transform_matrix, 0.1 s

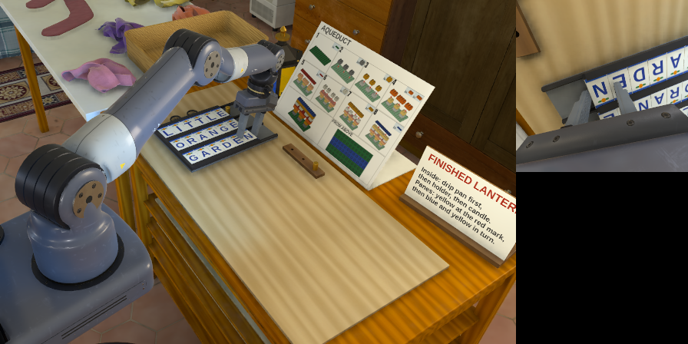R 658 175 39, -23 2 -97, -97 10 23, 41. Base. Camera -182 -664 878, 56 53 -64, 72 -69 6
matrix: -0.105 -0.968 -0.227 0.658 -0.995 0.102 0.022 0.175 0.002 0.228 -0.974 0.039; gripper: 0.041
base: 0.000 0.000 0.000

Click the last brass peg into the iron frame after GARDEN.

matrix: -0.105 -0.978 -0.179 0.659 -0.994 0.104 0.012 0.174 0.007 0.179 -0.984 0.051
